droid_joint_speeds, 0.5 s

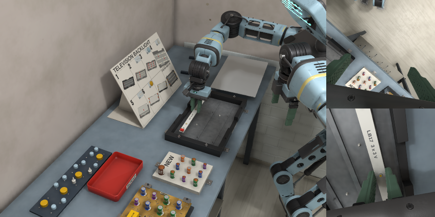R joints 128 35 -113 94 -86 72 -1, 544 -195 49, 0 -1 -100, 85 -52 1, 19. L joints 146 51 -78 128 124 -103 83, 342 200 315, -1 -2 -100, -2 100 -2, 110. Torso joints 359. Base. Camera 831 1127 1025, -8 -81 -59, -100 10 1

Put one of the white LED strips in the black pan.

[-0.08, -0.01, -0.01, -0.06, -0.06, -0.08, -0.02, 1.00, 0.00, 0.00, 0.00, 0.00, 0.00, 0.00, 0.00, 0.00, 0.000, 0.000, 0.000, 0.000]
